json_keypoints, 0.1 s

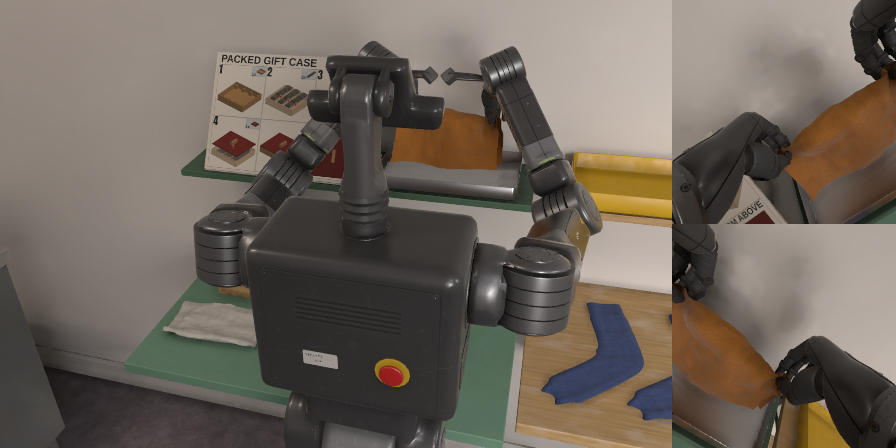R 663 -103 1259, 29 0 -96, 95 10 29, 0, tips 16 43 122, 22 56 125, 4 55 124, -13 52 122, -27 54 109. L 664 87 1259, 29 0 -96, -95 11 -29, 0, tips 16 -46 122, 21 -59 126, 4 -55 124, -12 -53 122, -28 -55 110. Base. Camera -719 -209 1788, 82 29 -50, 30 -95 -5
{"right": {"points": [628.9, -102.4, 1373.8, 654.0, -103.7, 1256.0, 673.0, -101.6, 1261.8], "thumb": [15.7, 43.2, 121.8], "index": [21.8, 55.7, 124.5], "middle": [3.6, 55.2, 123.8], "ring": [-12.8, 52.1, 121.8], "little": [-27.1, 54.1, 109.1]}, "left": {"points": [629.8, 87.1, 1374.3, 655.0, 88.4, 1256.6, 674.0, 86.1, 1262.3], "thumb": [16.2, -45.9, 121.9], "index": [21.3, -58.5, 125.7], "middle": [3.9, -55.2, 123.7], "ring": [-12.4, -53.0, 121.7], "little": [-27.7, -54.9, 109.6]}, "base": [0.0, 0.0, 0.000]}

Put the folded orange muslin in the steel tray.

{"right": {"points": [635.3, -102.6, 1372.0, 662.5, -104.0, 1254.7, 681.4, -102.0, 1260.8], "thumb": [16.9, 52.6, 118.1], "index": [20.9, 48.1, 121.6], "middle": [3.7, 53.8, 123.2], "ring": [-12.8, 52.0, 121.8], "little": [-27.5, 54.6, 109.1]}, "left": {"points": [636.1, 86.8, 1372.5, 663.5, 88.0, 1255.2, 682.4, 85.8, 1261.3], "thumb": [17.2, -54.8, 118.2], "index": [20.7, -49.4, 122.1], "middle": [4.1, -54.2, 123.3], "ring": [-12.4, -53.4, 121.7]}, "base": [0.2, 0.0, 0.000]}
